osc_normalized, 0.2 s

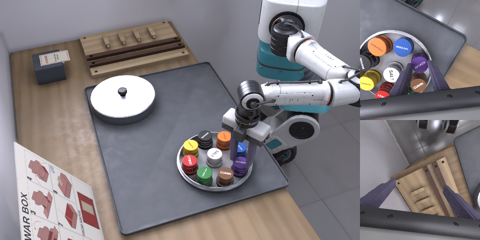R 514 -106 252, 0 0 -100, 0 100 0, 128. L 123 585 65, 0 0 -100, -92 40 0, 42. Base. Camera 100 1378 983, 19 -69 -69, -97 -25 -1

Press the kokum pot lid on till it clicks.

[0.000, 0.000, 0.000, 0.000, 0.000, 0.000, -1.00, 0.059, -0.033, 0.146, 0.000, 0.000, 0.000, 0.13, 0.000, 0.000, 0.000]
